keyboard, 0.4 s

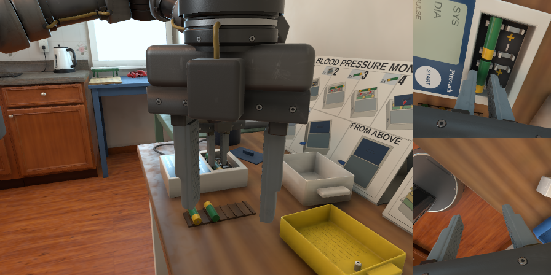R 17 123 211, 0 100 0, 95 0 -31, 54. L 23 253 602, 0 100 0, 96 0 29, 16. Camera 310, 0 32 95, 100 1 0

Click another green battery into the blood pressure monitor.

L> a5 r29 s44 q1
